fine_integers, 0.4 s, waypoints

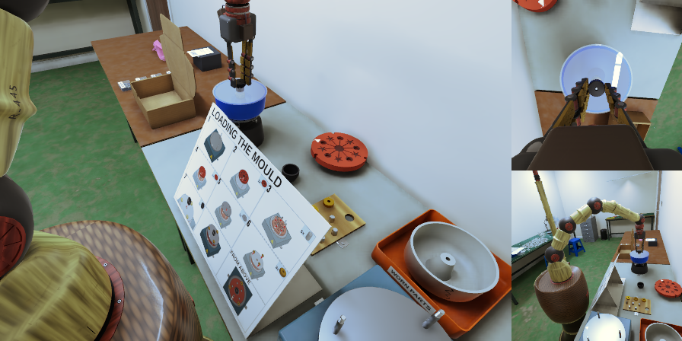R 660 375 223, -1 0 -100, -100 7 1, 34. Base. Camera 141 -269 613, 49 54 -69, 74 -67 1
65983,37520,22274,21431,-22880,-62,3352,0,0,0

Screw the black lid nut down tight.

66029,37492,22245,18971,-24948,-80,0,11,-3,-1
